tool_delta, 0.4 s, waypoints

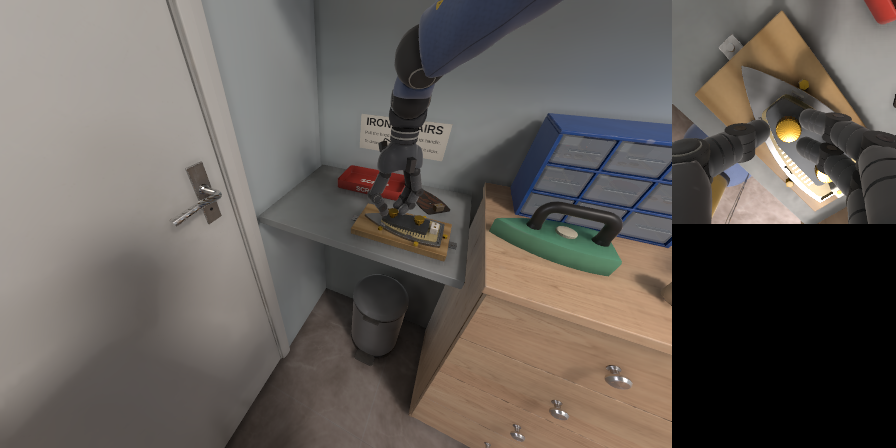R 151 366 540, 0 100 0, 93 0 36, 27, tips 0 -25 176, 15 24 177, -15 24 178. Base. Camera 1301, 0 62 79, 100 0 0

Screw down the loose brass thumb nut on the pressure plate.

R498501509501500426488t500506500i500493500m500494500 B500500500
